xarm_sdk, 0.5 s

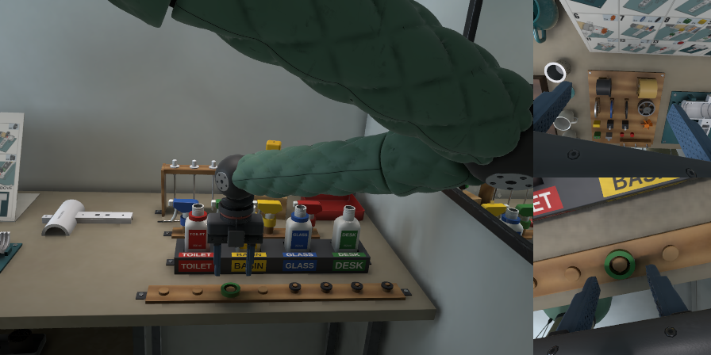R 556 -368 865, 0 0 -100, 19 -98 0, 54. L 716 569 1107, 0 0 -100, 0 -100 0, 110. Base. Camera -257 -467 1383, 93 5 -35, 8 -99 7
right.set_servo_cartesian([555.8, -368.2, 865.5, -179.9, -0.2, 11.0])
right.set_gripper_position(415)
left.set_servo_cartesian([716.3, 569.2, 1107.2, 179.9, 0.1, 0.0])
left.set_gripper_position(850)
base.move(0.0, 0.0, 0.0)

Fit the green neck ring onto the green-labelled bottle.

right.set_servo_cartesian([554.7, -364.8, 853.3, -179.7, -0.2, 11.0])
left.set_servo_cartesian([716.3, 569.1, 1107.3, 179.9, 0.2, 0.0])
